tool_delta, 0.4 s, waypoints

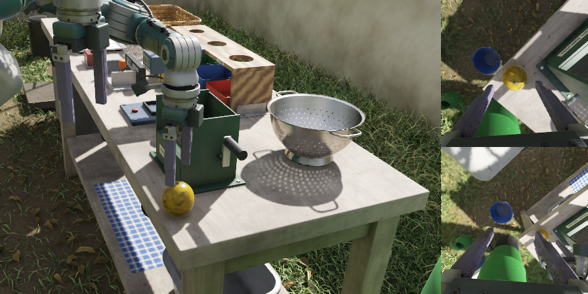R -200 301 740, 0 100 0, 34 0 94, 80. L -56 463 838, -1 100 0, 26 0 97, 80. Camera 568, 2 44 90, 100 -6 0

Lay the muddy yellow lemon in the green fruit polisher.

R500500500 L500499580500499500496
